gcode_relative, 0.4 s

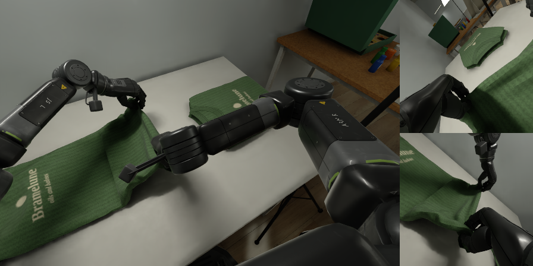R 368 -36 84, -1 0 -100, 99 17 -1, 2, tips 16 42 122, 21 59 125, 4 58 124, -12 55 122, -27 56 109. L 628 9 82, 16 -11 -98, -17 98 -13, 0, tips 16 -44 122, 21 -59 125, 4 -58 125, -13 -53 121, -27 -55 109. Base. Head -20 49. Camera 94 -27 557, 57 -23 -79, -34 -94 2

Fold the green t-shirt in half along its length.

T1 G91 G1 X6.5 Y-39.3 Z-11.4 A0.0 B0.0 C0.0 S0.0
T2 G91 G1 X6.7 Y-35.4 Z-11.4 A-2.1 B-1.2 C-0.1 S0.0
